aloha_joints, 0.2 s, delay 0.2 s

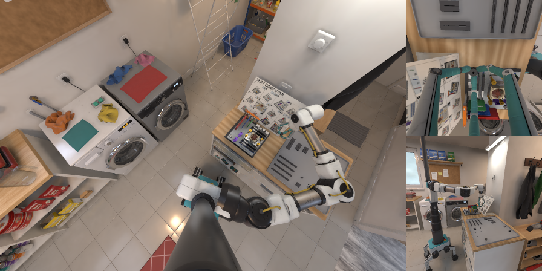R joints 80 60 -76 101 85 -95 -93, 577 -378 155, 0 0 -100, -68 74 0, 15, tips 0 -16 198, 11 6 199, -12 7 199. Torso joints 424. Base. Camera 36 9 1063, 33 14 -93, 37 -93 -1
[1.393, 1.052, -1.333, 1.757, 1.490, -1.663, -1.623, 0.09, 0.000, -0.016, 0.198, 0.011, 0.006, 0.199, -0.012, 0.007, 0.199, 0.424, 0.000, 0.000, 0.000]

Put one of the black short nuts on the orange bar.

[1.464, 0.770, -1.345, 1.580, 1.482, -1.714, -2.022, 0.00, 0.000, -0.004, 0.194, -0.006, -0.003, 0.192, 0.004, -0.004, 0.192, 0.424, 0.000, 0.000, 0.000]
